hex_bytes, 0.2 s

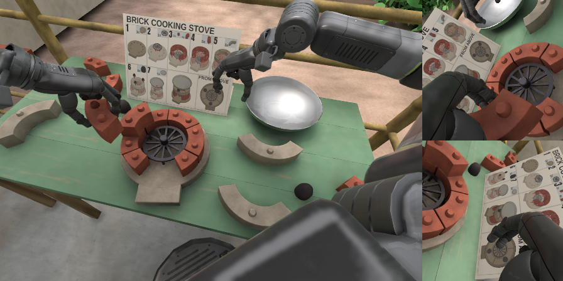R 68 363 423, 0 100 0, -86 0 51, 64, tips 15 7 124, 24 86 126, 6 86 125, -10 40 66, -21 39 60. L -244 338 300, -1 100 1, -80 0 -60, 44, tips 16 -17 124, 24 -75 125, 7 -76 125, -10 -43 56, -22 -42 50. Base. Head -29 52. Camera 1342, 3 82 57, 100 -3 0

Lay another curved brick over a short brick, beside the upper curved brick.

80080080080080080054F80080080080080080080080080080080080080080080090A7758BC7FF8108D5B2C800800800800800800800800800800800800800800800800800800800800
